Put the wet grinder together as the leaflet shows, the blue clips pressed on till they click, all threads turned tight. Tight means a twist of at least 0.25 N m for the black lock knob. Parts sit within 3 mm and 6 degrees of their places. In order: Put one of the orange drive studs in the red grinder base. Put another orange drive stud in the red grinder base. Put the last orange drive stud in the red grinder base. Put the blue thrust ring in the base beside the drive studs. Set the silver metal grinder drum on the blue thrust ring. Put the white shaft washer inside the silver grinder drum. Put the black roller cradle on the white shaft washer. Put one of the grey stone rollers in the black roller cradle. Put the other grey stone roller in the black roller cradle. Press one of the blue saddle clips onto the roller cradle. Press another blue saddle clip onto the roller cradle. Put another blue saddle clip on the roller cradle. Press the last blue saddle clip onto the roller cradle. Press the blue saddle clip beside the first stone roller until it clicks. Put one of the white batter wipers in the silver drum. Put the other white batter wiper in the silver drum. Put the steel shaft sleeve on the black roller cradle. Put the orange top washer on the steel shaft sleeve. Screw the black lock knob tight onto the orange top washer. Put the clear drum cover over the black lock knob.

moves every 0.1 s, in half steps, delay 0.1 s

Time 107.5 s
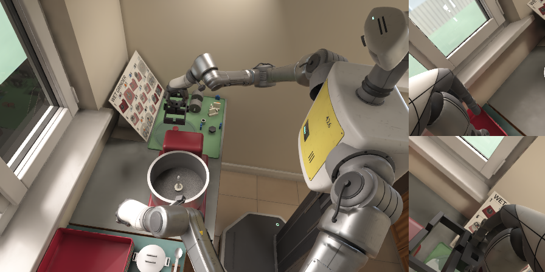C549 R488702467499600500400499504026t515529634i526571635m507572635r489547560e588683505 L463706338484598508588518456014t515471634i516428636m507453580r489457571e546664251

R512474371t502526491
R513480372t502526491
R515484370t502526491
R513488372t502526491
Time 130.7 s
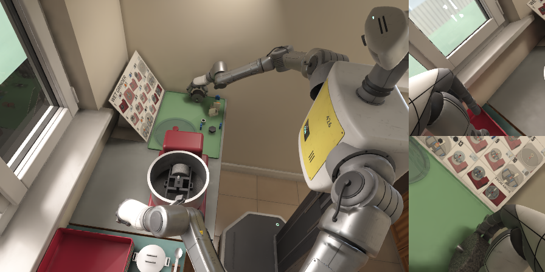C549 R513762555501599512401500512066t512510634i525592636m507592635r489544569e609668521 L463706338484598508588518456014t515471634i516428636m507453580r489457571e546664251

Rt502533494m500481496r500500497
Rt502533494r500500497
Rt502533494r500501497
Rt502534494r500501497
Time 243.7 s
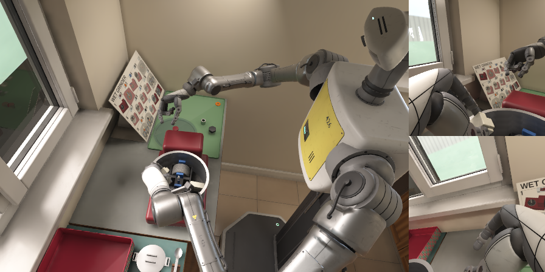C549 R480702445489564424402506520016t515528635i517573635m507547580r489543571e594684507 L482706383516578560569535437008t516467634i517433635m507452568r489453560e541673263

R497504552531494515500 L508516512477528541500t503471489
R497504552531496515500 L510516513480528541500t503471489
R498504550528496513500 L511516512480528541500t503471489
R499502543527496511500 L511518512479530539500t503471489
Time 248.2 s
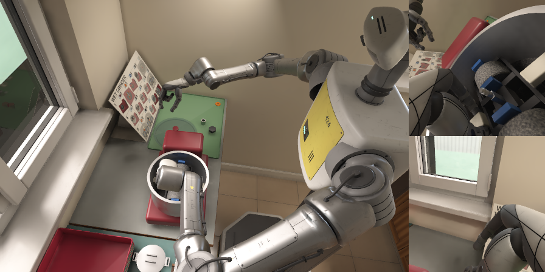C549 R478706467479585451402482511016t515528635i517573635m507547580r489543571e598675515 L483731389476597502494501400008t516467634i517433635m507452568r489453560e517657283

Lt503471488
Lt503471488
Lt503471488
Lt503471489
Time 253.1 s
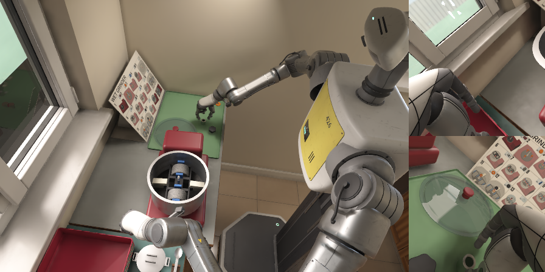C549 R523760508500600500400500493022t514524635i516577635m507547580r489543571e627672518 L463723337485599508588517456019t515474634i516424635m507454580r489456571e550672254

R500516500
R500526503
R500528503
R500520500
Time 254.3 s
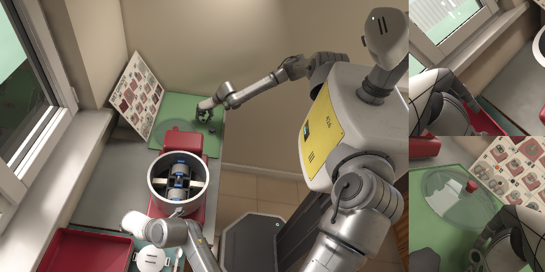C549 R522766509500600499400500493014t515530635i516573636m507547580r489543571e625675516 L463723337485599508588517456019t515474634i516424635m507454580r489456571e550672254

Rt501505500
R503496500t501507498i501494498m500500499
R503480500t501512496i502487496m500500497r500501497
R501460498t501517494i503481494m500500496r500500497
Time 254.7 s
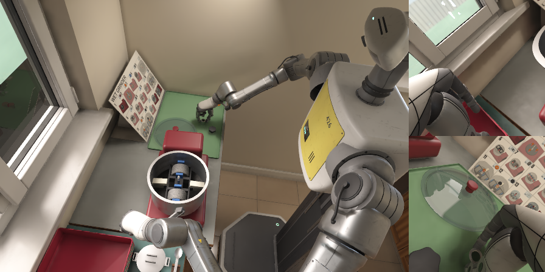C549 R522766509500600500400500493010t516533635i516570636m507547580r489543571e625675516 L463723337485599508588517456019t515474634i516424635m507454580r489456571e550672254

R499432494t502517494r500500497
R499408489t502517495m500500497r500500497
R496390473500498500500t502517495m500500497r500500497
R492384455500496500500t502517495m500500497r500501497e495436532
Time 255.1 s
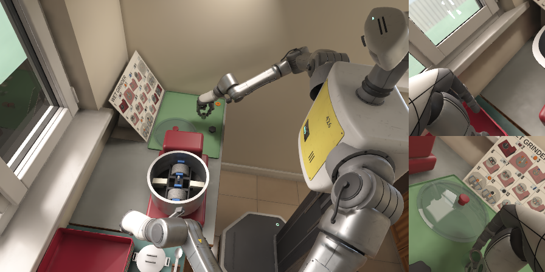C549 R522751507500600500400500493009t516533634i516569635m507548575r489544566e628668520 L463723337485599508588517456019t515474634i516424635m507454580r489456571e550672254

R487388436500496500500t502517495m500500497r500501497
R485396423500496500500t502517495m500500497r500501497
R482408411498496499500t502517495m500500497r500501497
R480416404498496499500t502517495m500500497
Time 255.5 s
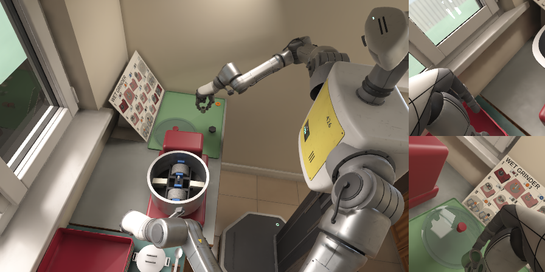C549 R519728494500600500401500490009t516533634i516569635m507548571r489545562e626658525 L463723337485599508588517456019t515474634i516424635m507454580r489456571e550672254

R478422397500496500500t502517495m500501497r500501498
R477430392500496500500t502517495r500501499
R478440387498496499500t502517495
R475446385497496500500t502517495
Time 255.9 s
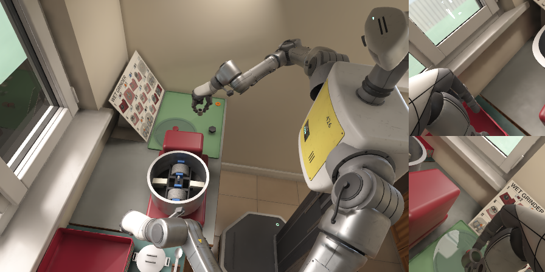C549 R514713472500600500401500488010t516533634i516569635m507549568r489546560e616661524 L463723337485599508588517456019t515474634i516424635m507454580r489456571e550672254

R475452382499496502500t502517495
R476456380500496500500t502517495
R474462379500496500500t502517495
R473468378498494499500t502517495
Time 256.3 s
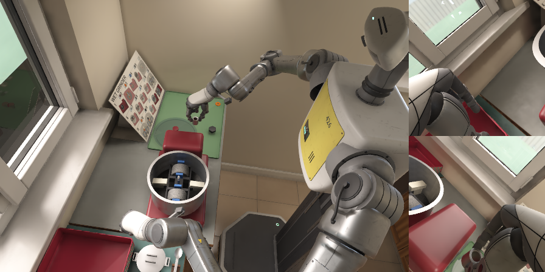C549 R509704448500600500401500485010t516533634i516569635m507549568r489546560e596672516 L463723337485599508588517456019t515474634i516424635m507454580r489456571e550672254

R474474376t502517495
R474480376498496499500t502517495e389532415
R475486375499496502500t502517495e396526409
R475494375499496502500t502517495e407522402
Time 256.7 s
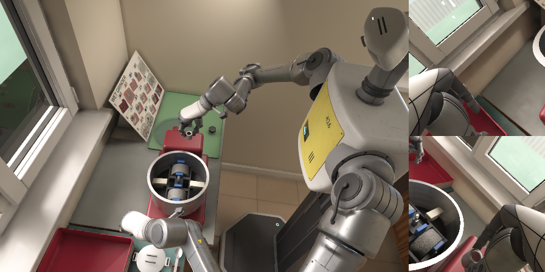C549 R503699422500600500402500482010t516533634i516569635m507549568r489546560e572681500 L463724337485599508588517456019t515474634i516424635m507454580r489456571e550672254

R476504377499496502500t502517495
R475516382500496500500t502517495
R479536398t501517495
R484550421499498502500t501517495
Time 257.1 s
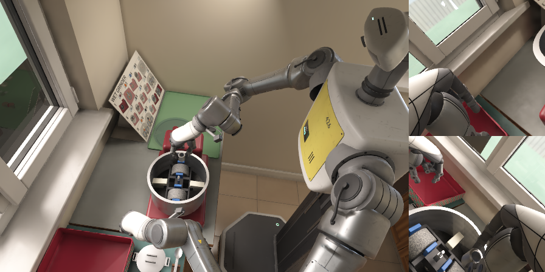C549 R497701396500600500402500479010t516533634i516569635m507549568r489546560e555685479 L463724337485599508588517456019t515474634i516424635m507454580r489456571e550672254

R494556457t501517495
R500548487t501517495
R502530504t501517495
Rt501517495
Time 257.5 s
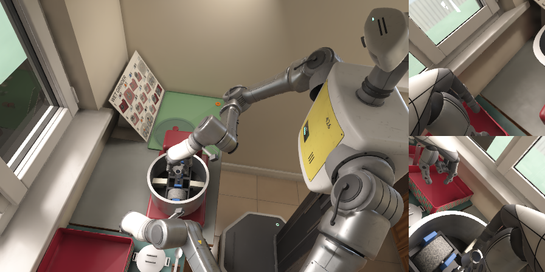C549 R495712387500600500402500479010t516533634i516569635m507549568r489546560e554690470 L463723337485599508588517456019t515474634i516424635m507454580r489456571e550672254

Rt501517495
Rt501517495
Rt501517495
Rt501517495
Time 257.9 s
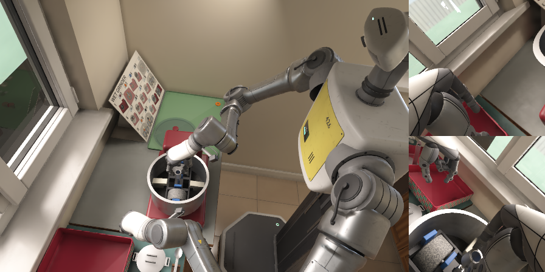C549 R495713387500600499402500479010t516533634i516569635m507549568r489546560e555690470 L463724337485599508588517456019t515474634i516424635m507454580r489456571e550672254

R503498505t501517495
Rt501517495
Rt501517495
R503498503t501517495
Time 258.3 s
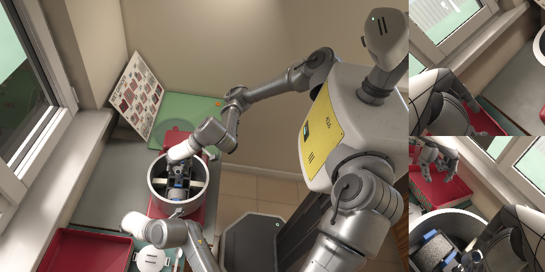C549 R495713388500600499402500479010t516533634i516569635m507549568r489546560e556690470 L463724337485599508588517456019t515474634i516424635m507454580r489456571e550672254

Rt501517495
Rt501517495
R503504503t501517495e496494505
R505516504t501517495
R505526504t501517495
R505530504t501517495
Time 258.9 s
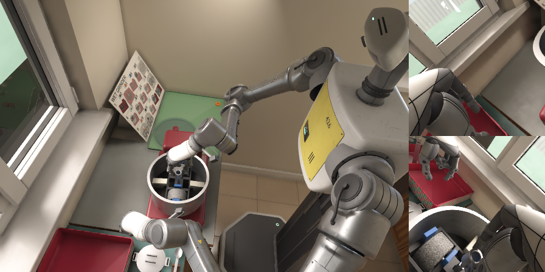C549 R495715388500600500402500479010t516533634i516569635m507549568r489546560e556690471 L463724337485599508588517456019t515474634i516424635m507454580r489456571e550672254

R503530503t501517495
R502532501t501517495
R502532501t501517495
R503530503t501517495
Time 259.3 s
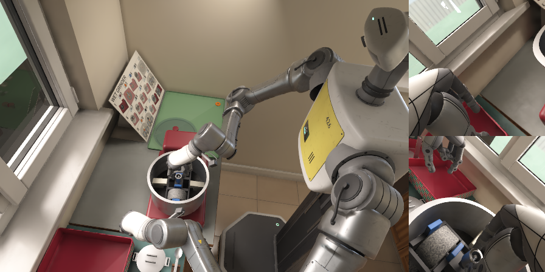C549 R495722388500600500402500479010t516533634i516569635m507549568r489546560e559692471 L463723337485599508588517456019t515474634i516424635m507454580r489456571e550672254

R503522503t501517495
R503510503t501517495
Rt501517495
Rt501517495
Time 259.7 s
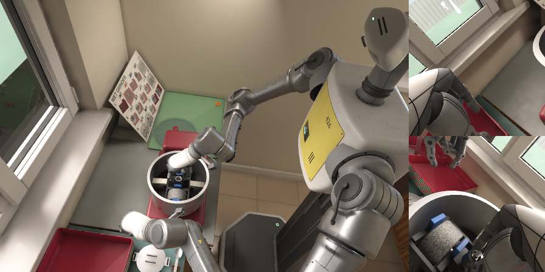C549 R496726388500600499402500479010t516533634i516569635m507549568r489546560e561694471 L463723337485598508588517456019t515474634i516424635m507454580r489456571e550672254

R502500501t501517495
Rt501510498i502490498
Rt500501500i500499500
Rt500499500i500501500
hold
R502498501t500500499i500501500
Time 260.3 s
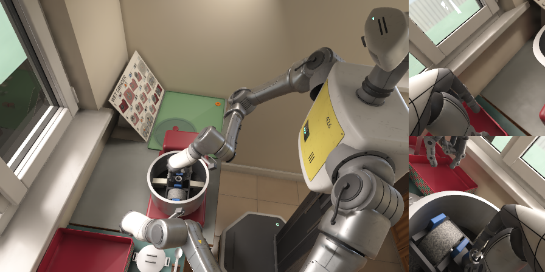C549 R496726388500600499402500479012t515531635i516570636m507549568r489546560e561694471 L463723337485598508588517456019t515474634i516424635m507454580r489456571e550672254

R502492501t500499500
R502482501t499496500i500504500
R503472503t499493500i500506500m500498504r500498505
R503472503t499495500m500498508r500499506
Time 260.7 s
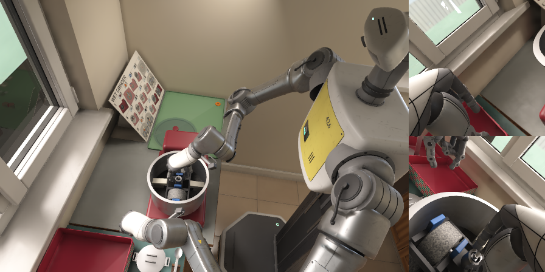C549 R495725388500600499402500479015t515530634i516572636m507549568r489546560e561694471 L463724337485599508588517456019t515474634i516424635m507454580r489456571e550672254

Rm500499509r500499506
R502494501m499500507r500499506
hold
Rm500500502r500499503
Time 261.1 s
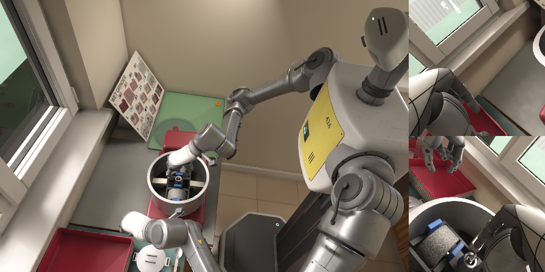C549 R496721388500600499402500479021t514524634i516577636m507547578r489544568e559693471 L463723337485599508588517456019t515474634i516424635m507454580r489456571e550672254

Rt500499500i500501500
Rt499493501i499509501
Rt497481502i500518502
Rt496474500i500528499m500501501
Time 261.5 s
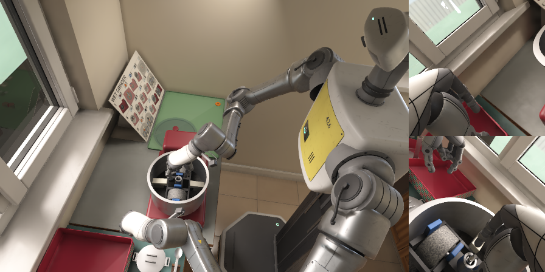C549 R495721388500600499402500479029t513520635i516583637m507547579r489543571e559693471 L463723337485599508588517456019t515474634i516424635m507454580r489456571e550672254

Rt496475498i500525497
Rt497484497i500515497r500500501
Rt499492498
hold
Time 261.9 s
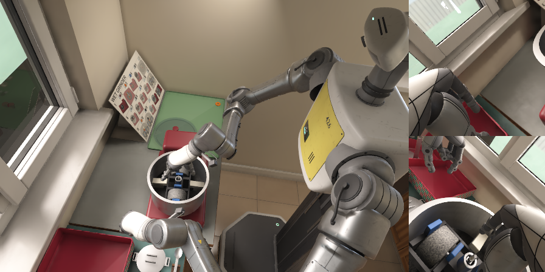C549 R495721388500600499402500479072t509492634i516612634m507547580r489543571e559693471 L463724337485599508588517456019t515474634i516424635m507454580r489456571e550672254

hold
R509488520500504500500t501505501i500497501
R518478545500508500500t501508501i500494501e509490533
R525470571500514500500t502510500i500491501
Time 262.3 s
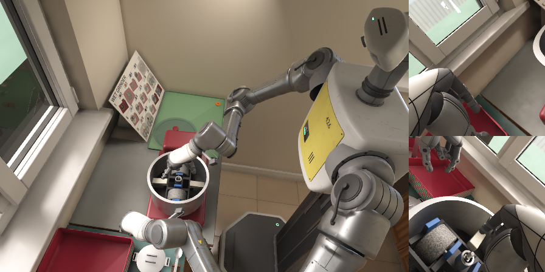C549 R496720391500600499402500481070t509493634i516610635m507547580r489543572e560693472 L463724337485599508588517456019t515474634i516424635m507454580r489456571e550672254

R530466591500522500500t502510500i500490500
R534468604500532500500t502509499i500490500
R536474614501538498500t502510496i500490497e554496554
R537482620501540498500t502510493i500490494e560494556
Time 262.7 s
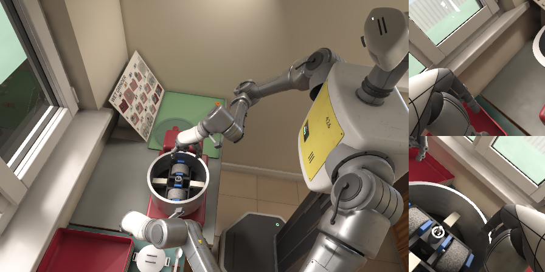C549 R502713410500600499400500499049t511506633i516597635m507547580r489543572e568692483 L463723337485598508588517456019t515474634i516424635m507454580r489456571e550672254

R539490621503542500500t502510490i500491491e566494556
R540498622503542500500t502509492i500491491e570494554
R539502621501542498500t502509495i501491494e574490552
R539506621500542500500t500501502i500500501e578488547
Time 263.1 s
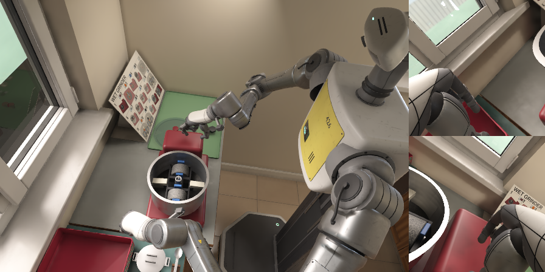C549 R510712435500600499404500528029t515520623i516583625m507547580r489543572e582691495 L463724337485599508588517456019t515474634i516424635m507454580r489456571e550672254

R539510621502542501500t499501501i500497499m500500498r500500498e580484544
R539516621503542500500t499495501i500498499m500499500r501500500e579482538
R539522621501542498500t500500498i500498498e579482533
R538526618501542498500t500502498i500497500m500500501r500500501e577482529
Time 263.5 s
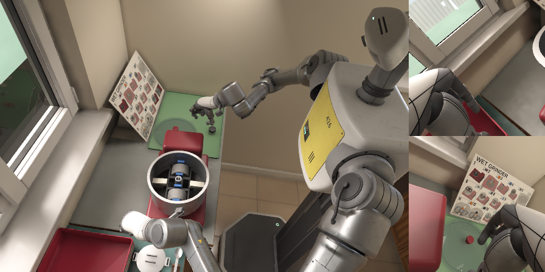C549 R517714460500600499416500555028t514519624i517579623m507547580r489543571e599687505 L463723337485598508588517456019t515474634i516424635m507454580r489456571e550672254

R538530618503542500500e572482522
R537532617503542500500t500503499e567482518
R537536617503542500500t500501500
R538540615503542500500t500504500i501495499m500500499r500500499
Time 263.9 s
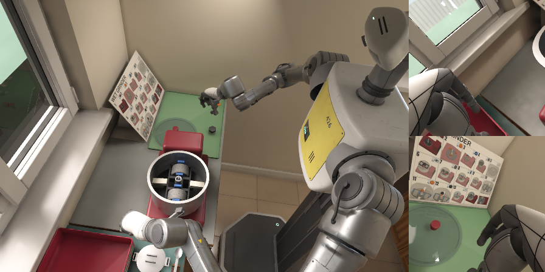C549 R525721485500600499436501577024t515522622i517577624m507547580r489543572e615683510 L463723337485599508588517456019t515474634i516424635m507454580r489456571e550672254

R536542614502540501500t500501500i500500499m499500500r501500500
R536546614502540501500t500501500i500500499r501500500e541494500
R535550613503542500500t500501500i499503501r500500501e530496498
R535552610503542500500i500501501r499500500e519504495
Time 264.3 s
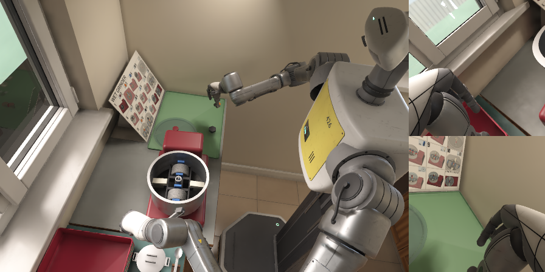C549 R532730508500600499461501592021t515524622i517575623m506547580r490543571e627681511 L463723337485599508588517456019t515474634i516424635m507454580r489456571e550672254

R536556609503542500500m501500500e513510490
R535562606502542501500e504514488
R534566602502542501500e494518485
R532574598502542501500e483524483
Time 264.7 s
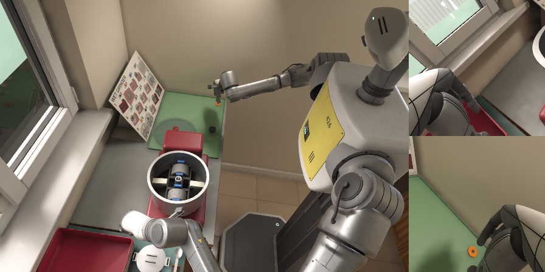C549 R539742531500600499490501599021t515525622i517576624m507547580r489543571e630682510 L463723337485599508588517456019t515474634i516424635m507454580r489456571e550672254

R530580591503540500500e472526480
R525582574503532500500e468528479
R519580553503522500500e468526479
R513570528502512501500
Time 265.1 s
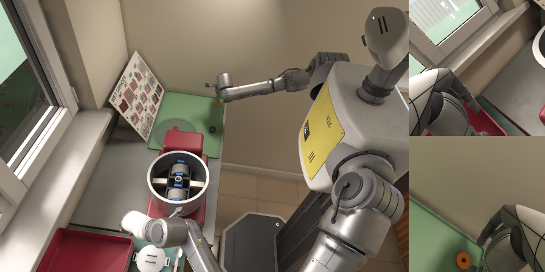C549 R544759548500600500515500599021t515525622i517576624m507547580r489543571e626687506 L463723337485599508588517456019t515474634i516424635m507454580r489456571e550672254

R507552511502506501500
R503530500
hold
hold
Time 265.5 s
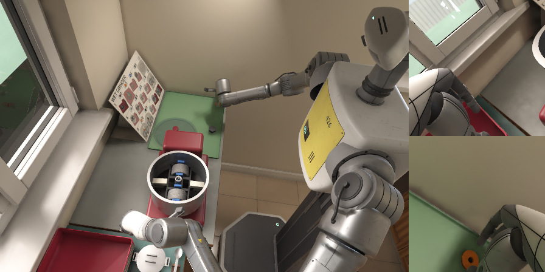C549 R545769551500600500519500598021t515525622i517576624m507547580r489543571e622691503 L463723337485599508588517456019t515474634i516424635m507454580r489456571e550672254

hold
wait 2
R501498496
hold
hold
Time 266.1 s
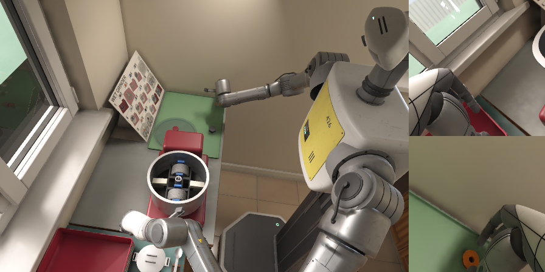C549 R545769550500600500519500598021t515525622i517576624m507547580r489543571e622691503 L463723337485599508588517456019t515474634i516424635m507454580r489456571e550672254

hold
R501512498
R503524500
R501518498
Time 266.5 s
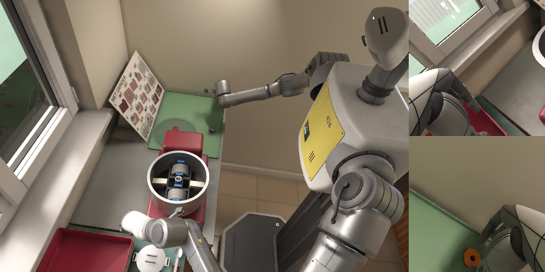C549 R545771550500600500519500598021t515525622i517576624m507547580r489543571e622691502 L463723337485599508588517456019t515474634i516424635m507454580r489456571e550672254

hold
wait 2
R503498500
Rt500502500i500498500
Rt501505500i501495500
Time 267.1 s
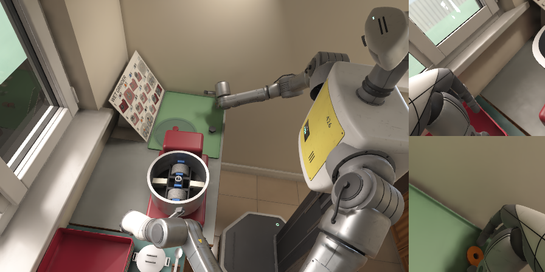C549 R545772550500600500519500598021t515525622i517576624m507547580r489543571e621692501 L463723337485599508588517456019t515474634i516424635m507454580r489456571e550672254

Rt501508500i501492500
Rt502510500i501490500
Rt500499500i500498500
Rt500502499i500497498
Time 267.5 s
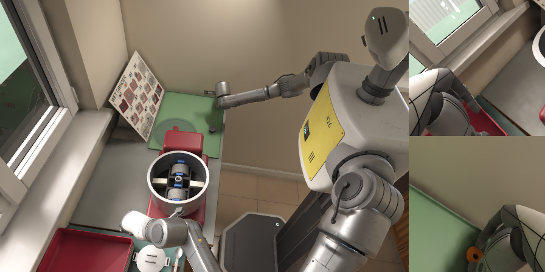C549 R545772550500600500519500598012t516531623i518570625m507547580r489543571e621692501 L463723337485599508588517456019t515474634i516424635m507454580r489456571e550672254

Rt500504498i501495497m500500497r500500497
R501496498t500505499i500496498
R501488498t501506499i501496499m500500496r500500497
R503466497t501507498i501495498m500500497r500500497
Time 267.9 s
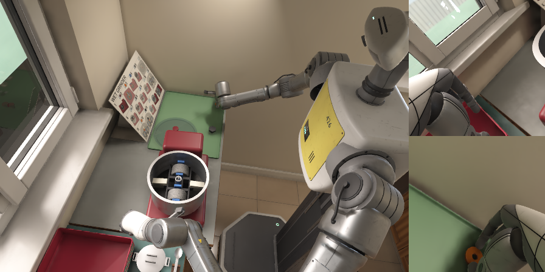C549 R545772550500600500519500598012t516530622i518570623m507547577r489543569e621692502 L463723337485599508588517456019t515474634i516424635m507454580r489456571e550672254

R500442490500496500500t500508498i501494498m500500497r500500497e515480520
R490424464500490500500t501508498i501492497m500500497r500500497e522478520
R482418437500482500500t500509498m500500497r500501497e520482516
R475420413498474499500t501510497i502491496m500500497r500501497e517486511
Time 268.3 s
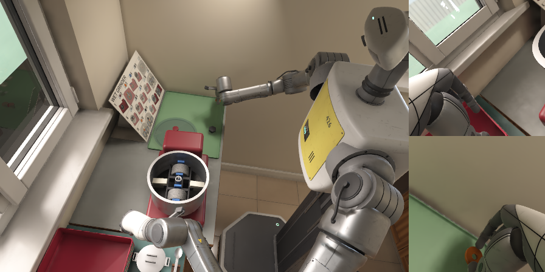C549 R543760546500600501514499599012t516530622i518570624m507547573r489544565e625689505 L463723337485599508588517456019t515474634i516424635m507454580r489456571e550672254

R472424401498468499500e512488510 L501498498
R470432394498464499500t501510497m500500497r500501498e504492508
R468436390498464499500e493494505
R467440388500464500500e485498503
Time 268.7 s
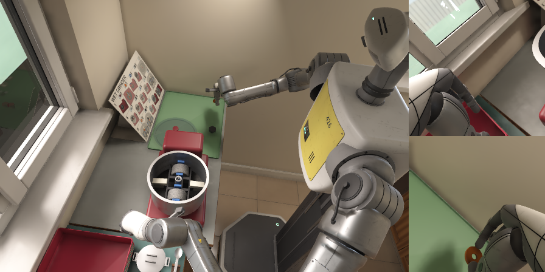C549 R537744525500600501491499600012t516531622i519570624m507547570r489545562e628686507 L463723337485599508588517456019t515474634i516424635m507454580r489456571e550672254

R468444387500462500500t501510497m500501498r500501499e476502501
R466448386498462499500e467506499
R466448386497464500500e457508496
R468450384497464500500e448512494
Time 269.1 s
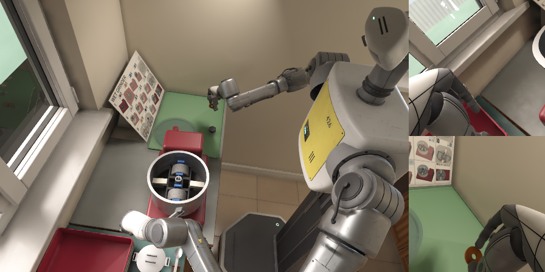C549 R530733502500600501465499594012t516531622i519570624m507548567r489546561e624687507 L463723337485599508588517456019t515474634i516424635m507454580r489456571e550672254

R466452383498464499500e441514491
R466454383498464499500e433516484
R465456381497462500500e427518479
R465458381497462500500e420518474
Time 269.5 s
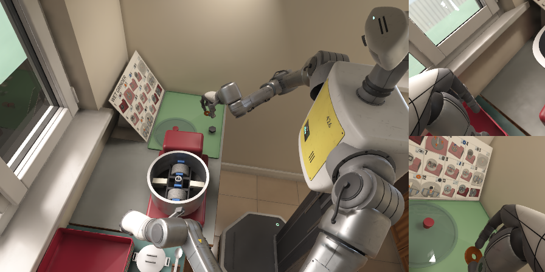C549 R523723478500600501443499582012t516531622i519570624m507548567r489546561e613689505 L463723337485599508588517456019t515474634i516424635m507454580r489456571e550672254

R465458381498464499500e413518468
R465458381498464499500e409514463
R465462381498464499500e409514457
R466464380499462502500e408510452
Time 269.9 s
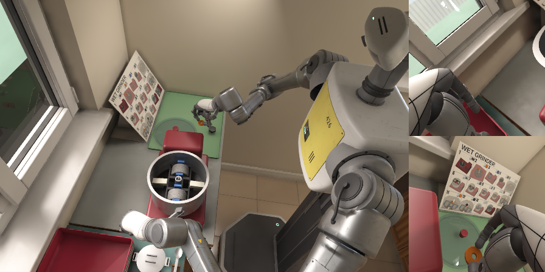C549 R516715454500600501423499564012t516531622i519570624m507548567r489546561e596693498 L463723337485599508588517456019t515474634i516424635m507454580r489456571e550672254

R466466380499462502500e409506447
R466468380497464500500e410502443
R464470379498464499500e411498438
R466474380498464499500e415494437
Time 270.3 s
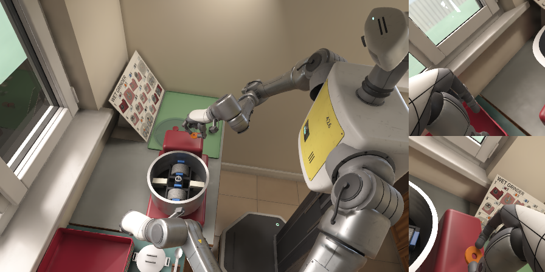C549 R508708429500600501409499542012t516531622i519570624m507548567r489546561e577694487 L463723337485599508588517456019t515474634i516424635m507454580r489456571e550672254

R466478380497464500500e421490436
R464484379499464502500e428488434
R465492381499466502500e436486433
R469510392497472500500e452490438
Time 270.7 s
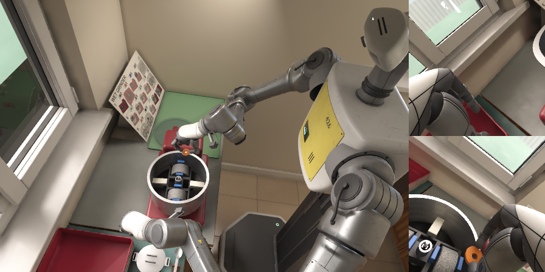C549 R500705403500600501402499517012t516531622i519570624m507548567r489546561e560693473 L463723337485599508588517456019t515474634i516424635m507454580r489456571e550672254

R475528413497480500500e471498451
R486542450e493506474
R497544482497496500500
R501528498497498500500
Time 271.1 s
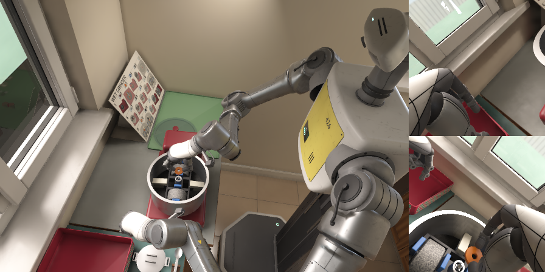C549 R496711388500600501400500506012t516531622i519570624m507548567r489546561e553692463 L463724337485599508588517456019t515474634i516424635m507454580r489456571e550672254

R503510503t501508497i500492497
Rt501506498i500495498
Rt501505499i500496499m500500502r500500501
Rm500500503
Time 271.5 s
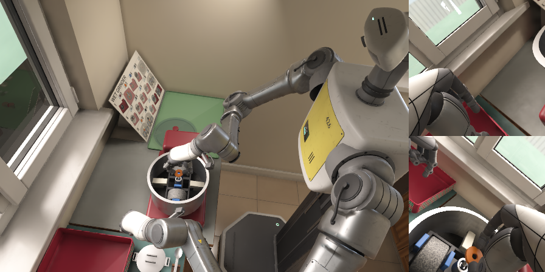C549 R496713388500600500400500505013t516531622i518570624m507548567r489546561e555693463 L463723337485598508588517456019t515474634i516424635m507454580r489456571e550672254

Rr500499502
R502498504
hold
R502498504
